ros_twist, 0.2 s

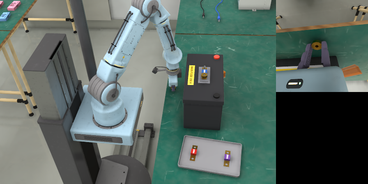R 332 266 23, 0 0 -100, -13 99 0, 26. Base. Camera 491 -1080 1222, -19 72 -67, 98 17 -9

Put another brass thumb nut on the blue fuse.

twist: {linear: {x: 0.000, y: 0.000, z: 0.044}, angular: {x: 0.00, y: 0.00, z: 0.00}}
gripper: {position: 0.000}
cmd_vel: {linear: {x: 0.000, y: 0.000}, angular: {z: 0.00}}
